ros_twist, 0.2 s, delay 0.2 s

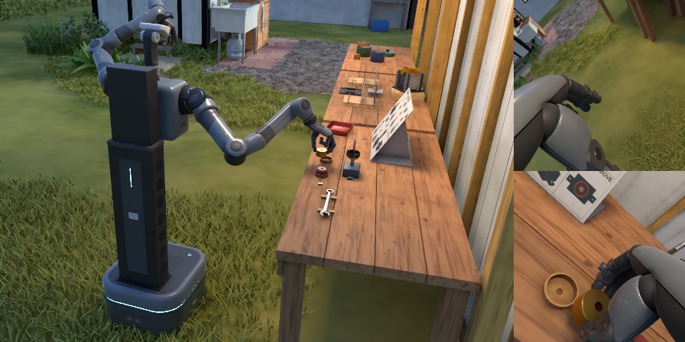R 201 -746 926, 0 -1 -100, 17 -99 1, 40, tips 17 17 124, 26 73 125, 6 73 125, -13 42 57. L 577 184 1253, 0 0 -100, -100 -1 0, 96, tips 17 13 122, 29 -106 123, 6 -107 125, -18 -107 121. Base. Camera -1840 -1071 1719, 87 27 -41, 31 -95 4

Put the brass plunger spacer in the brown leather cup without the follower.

right_twist: {linear: {x: 0.064, y: -0.027, z: -0.067}, angular: {x: 0.00, y: 0.00, z: 0.00}}
right_gripper: {position: 0.025}
right_thumb: {thumb_x: 0.000, thumb_y: 0.000, thumb_z: 0.000}
right_index: {index_x: 0.000, index_y: 0.000, index_z: 0.000}
right_middle: {middle_x: 0.000, middle_y: 0.000, middle_z: 0.000}
right_ring: {ring_x: 0.000, ring_y: 0.000, ring_z: 0.000}
left_twist: {linear: {x: 0.000, y: 0.000, z: 0.000}, angular: {x: 0.00, y: 0.00, z: 0.00}}
left_gripper: {position: 0.096}
left_thumb: {thumb_x: 0.000, thumb_y: 0.000, thumb_z: 0.000}
left_index: {index_x: 0.000, index_y: 0.000, index_z: 0.000}
left_middle: {middle_x: 0.000, middle_y: 0.000, middle_z: 0.000}
left_ring: {ring_x: 0.000, ring_y: 0.000, ring_z: 0.000}
cmd_vel: {linear: {x: 0.000, y: 0.000}, angular: {z: 0.00}}
